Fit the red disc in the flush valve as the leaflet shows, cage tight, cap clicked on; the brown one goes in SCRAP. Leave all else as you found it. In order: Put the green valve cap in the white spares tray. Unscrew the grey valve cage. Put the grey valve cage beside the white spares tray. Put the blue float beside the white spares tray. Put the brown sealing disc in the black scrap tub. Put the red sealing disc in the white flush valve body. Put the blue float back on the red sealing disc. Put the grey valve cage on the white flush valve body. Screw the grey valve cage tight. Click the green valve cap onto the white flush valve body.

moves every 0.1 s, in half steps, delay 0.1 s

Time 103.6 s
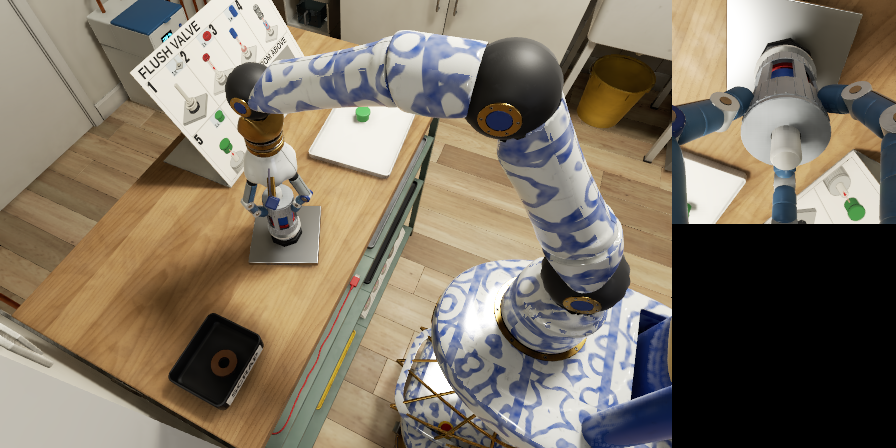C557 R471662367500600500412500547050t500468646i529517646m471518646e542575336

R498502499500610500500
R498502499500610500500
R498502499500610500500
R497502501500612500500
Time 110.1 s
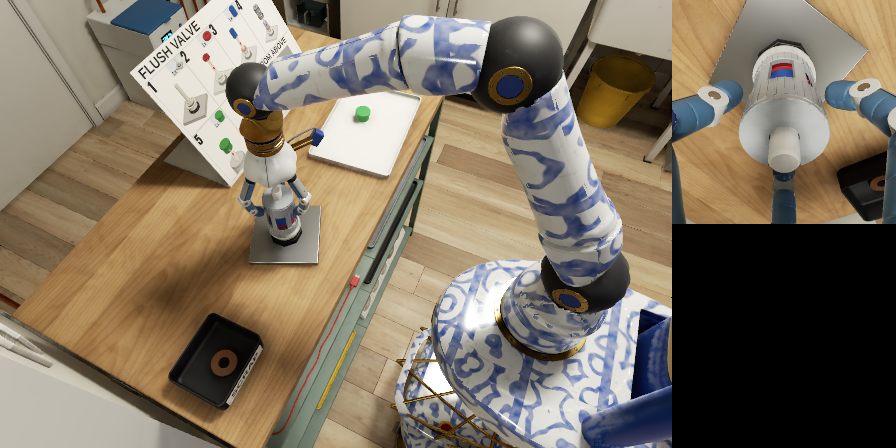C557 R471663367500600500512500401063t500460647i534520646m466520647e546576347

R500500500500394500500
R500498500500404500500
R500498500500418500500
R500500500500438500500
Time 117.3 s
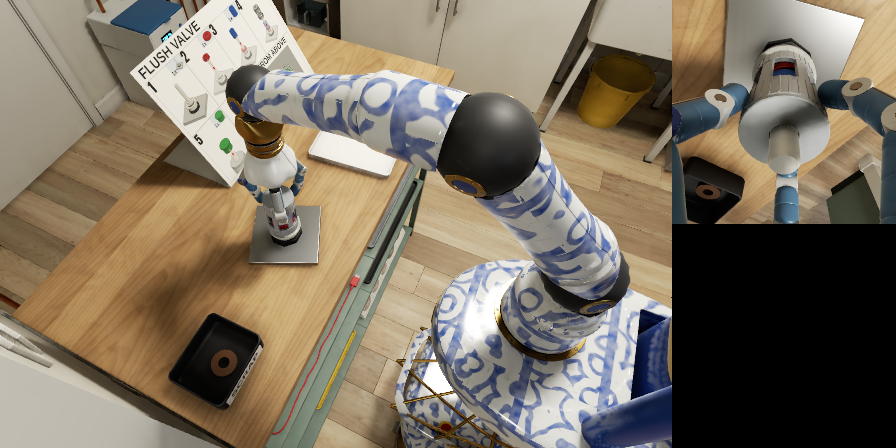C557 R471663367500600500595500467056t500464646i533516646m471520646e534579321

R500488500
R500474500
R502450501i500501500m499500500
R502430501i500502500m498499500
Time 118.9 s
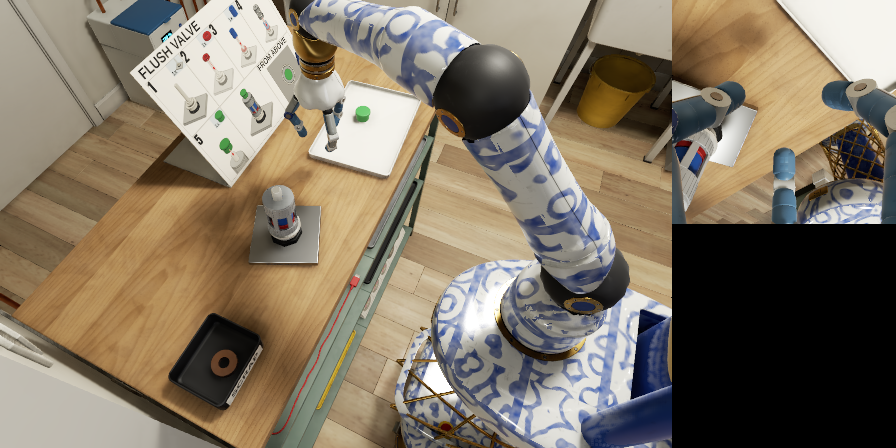C557 R492659408500600500599500487060t500462646i533519646m467519647e537580340

R551540597500486500500
R551542597500486500500
R552542595502488501500
R551542593502488501500
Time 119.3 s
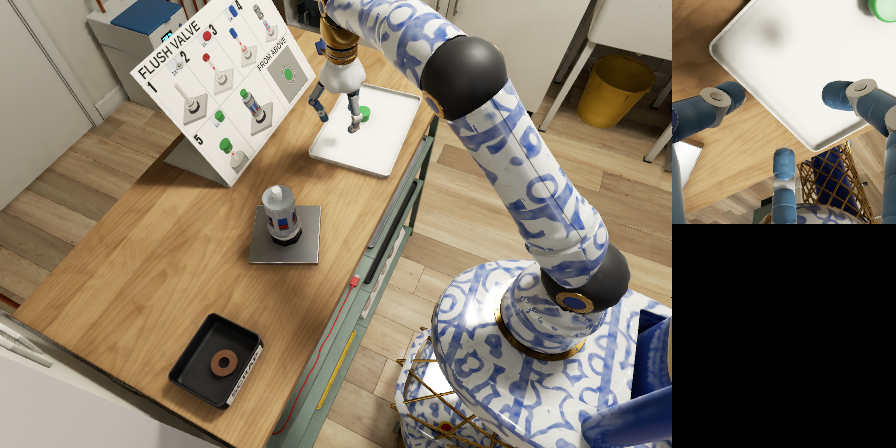C557 R503667428500600499600500497060t500462646i533519646m467519647e537587355

R549540592502486501500
R547540591502486501500
R538532572502490501500
R528524550502494501500
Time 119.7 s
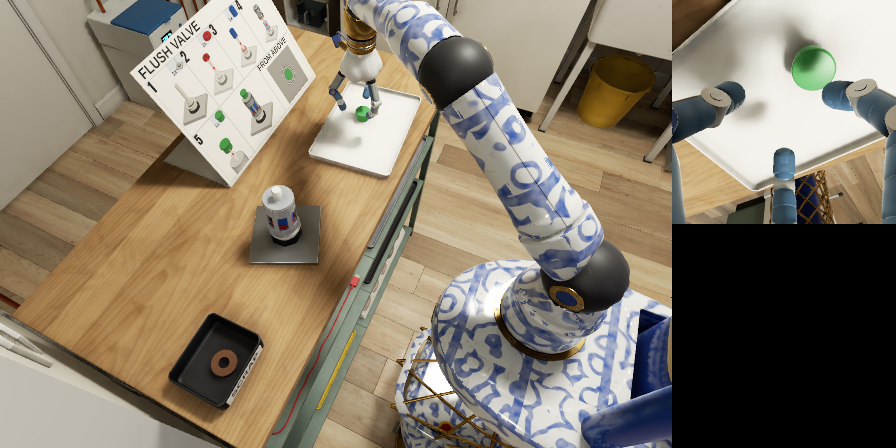C557 R513676447500600499600500507060t500462646i533519646m467519647e539598370

R514512524
R503504508
hold
hold
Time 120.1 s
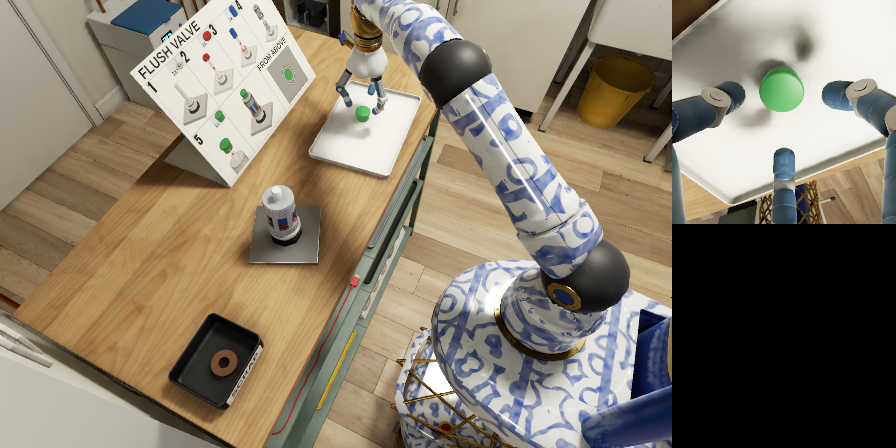C557 R515678452500600500600500509060t500462646i533519646m467519647e541602376

R497512501t500503500i498499500m502498500
R494526504t500505500i496498500m504497500
R494538504501500498500
R497540501t500505500i496498500m504498500
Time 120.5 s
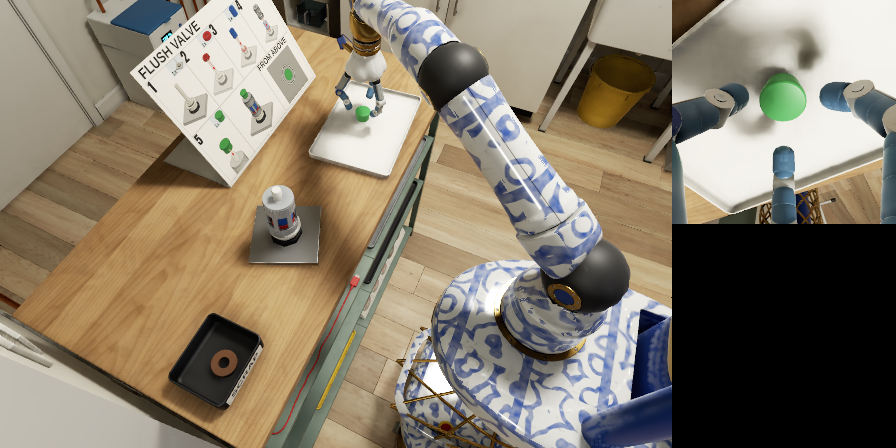C557 R514682452500600500600500509054t500465646i531517646m470517647e540604376

R500530500t500505500i496498500m504498500
R500520500t500505500i496498500m504498500
Rt500505500i496498500m504498500
Rt500505500i496498500m504498500
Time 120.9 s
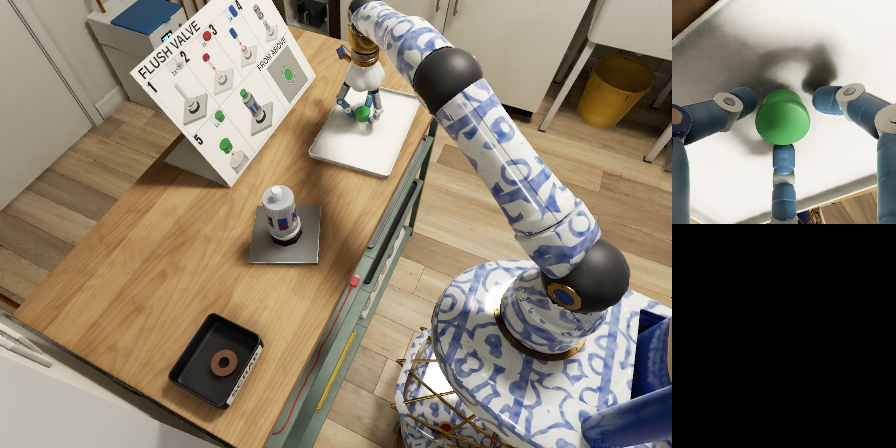C557 R514688452501600500600499509043t500471646i526515646m474515647e539606377

Rt500505500i496498500m504498500
R500500500t500505500i496498500m504498500
Rt500505500i496498500m504498500
Rt500504498i496497498m505497498
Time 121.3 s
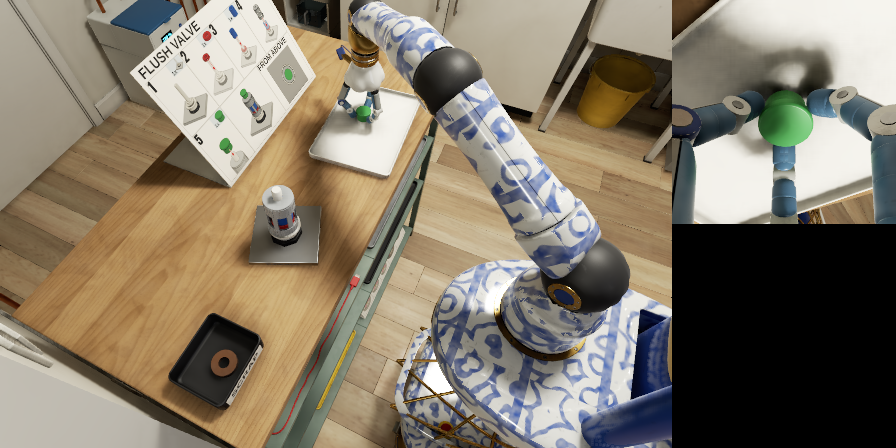C557 R514688452501600500600499509034t500476647i523513647m478513647e539606377

Rt500512494i485491492m516491492
Rt500520490i475485485m525485485
R500498500t500521490i474485484m526485484
R500488500t500519490m524486485
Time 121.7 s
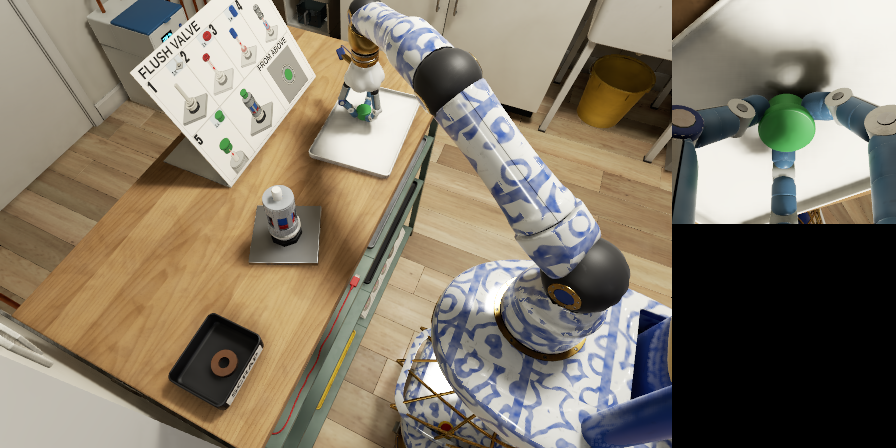C557 R514688452501600500600499509026t500481645i520511645m482510645e539606377

R497474497500496500500m524487485
R490458478500490500500
R478448457500482500500
R468442435500476500500
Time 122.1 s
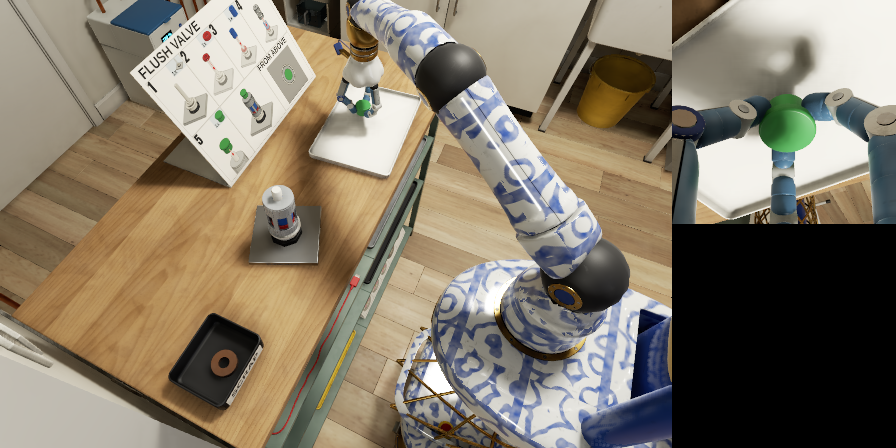C557 R513681450500600500599500514025t500481645i519511645m482510645e539603375

R459442420500472500500
R456444412500472500500
R455448410498472499500
R455452410498472499500
